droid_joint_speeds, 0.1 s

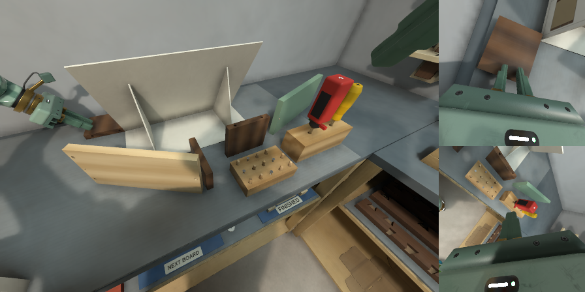R joints 150 40 -71 122 158 -137 47, 436 -154 326, 58 -1 -82, 82 -1 58, 0. L joints 109 68 -92 60 150 -86 -45, 632 490 43, 35 -49 -80, -83 -56 -2, 20. Torso joints 143. Base. Head 5 46. Camera 242 6 373, 70 6 -72, 8 -100 0

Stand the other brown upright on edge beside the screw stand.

[0.00, 0.00, 0.00, 0.00, 0.00, 0.00, 0.00, 1.00, 0.02, 0.26, 0.01, 0.20, -0.07, -0.06, 0.13, 0.82, 0.000, 0.000, 0.000, 0.00, 0.00, 0.00]
